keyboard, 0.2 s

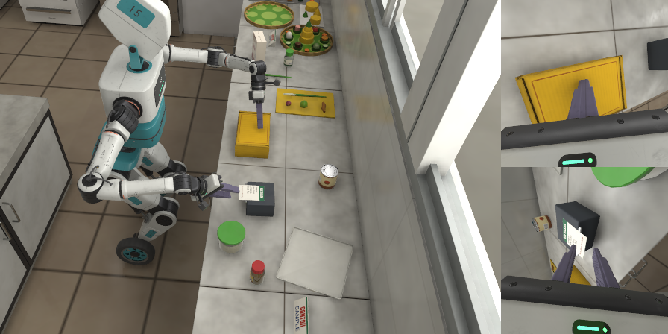R -6 1331 1112, 66 63 41, -69 72 1, 36. L 112 1347 1525, 10 89 -44, -9 -43 -90, 0. Base. Camera 1434, 4 73 68, 100 -5 0

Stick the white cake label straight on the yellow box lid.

R> d8 f8 w10 L> r6
